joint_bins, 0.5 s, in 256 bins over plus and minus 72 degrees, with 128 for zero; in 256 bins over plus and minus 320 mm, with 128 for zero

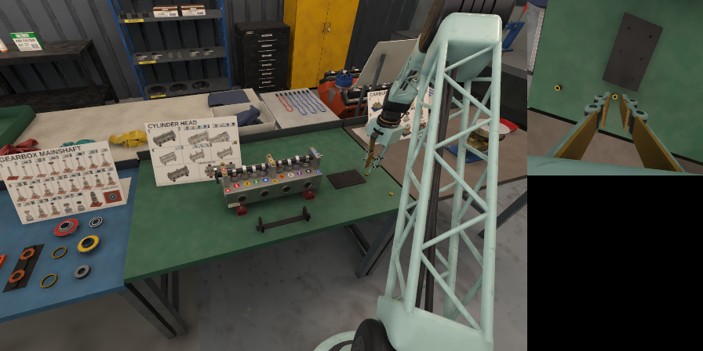R joints 37 58 81 0 42 40, 760 -560 865, 0 0 -100, 98 21 0, 24. Torso joints 186. Base. Head -16 43. Camera 59 188 1621, 70 -20 -68, -27 -96 0

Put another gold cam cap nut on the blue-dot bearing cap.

128 129 127 128 128 127 35 128 128 128 128 128 128
